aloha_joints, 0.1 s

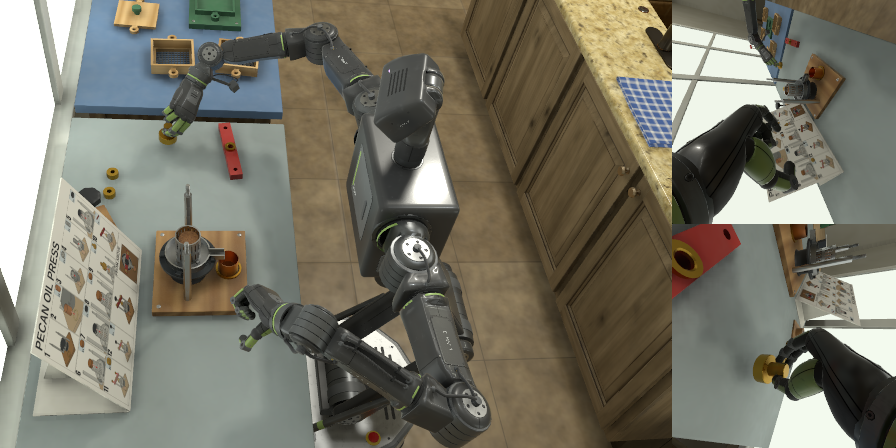R joints 69 75 -82 77 137 -49 -126, 532 -431 82, 63 -1 -78, 0 100 -1, 17, tips 16 32 124, 24 64 125, 6 63 125, -10 41 57, -21 40 52. L joints 95 99 -71 125 123 -61 -76, 373 315 292, 63 0 -78, 0 100 -1, 33, tips 15 -14 109, 16 -81 110, 6 -43 74, -10 -40 66, -21 -39 60. Torso joints 448. Base. Camera 441 1003 1447, -18 -62 -77, -98 11 15
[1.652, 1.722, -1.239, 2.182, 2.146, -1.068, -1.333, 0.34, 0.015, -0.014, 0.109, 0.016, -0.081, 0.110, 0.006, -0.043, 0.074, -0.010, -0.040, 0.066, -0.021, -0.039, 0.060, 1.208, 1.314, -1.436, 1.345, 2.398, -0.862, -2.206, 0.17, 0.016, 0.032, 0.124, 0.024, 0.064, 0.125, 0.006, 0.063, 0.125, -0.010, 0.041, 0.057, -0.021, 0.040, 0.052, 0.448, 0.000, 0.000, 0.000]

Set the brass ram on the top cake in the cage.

[1.651, 1.720, -1.240, 2.180, 2.145, -1.067, -1.333, 0.35, 0.015, -0.014, 0.109, 0.015, -0.081, 0.110, 0.006, -0.043, 0.074, -0.010, -0.040, 0.066, -0.021, -0.039, 0.059, 1.232, 1.369, -1.441, 1.572, 2.281, -0.758, -2.017, 0.02, 0.017, 0.051, 0.117, 0.022, 0.054, 0.122, 0.006, 0.054, 0.121, -0.010, 0.041, 0.057, -0.021, 0.041, 0.051, 0.448, 0.000, 0.000, 0.000]
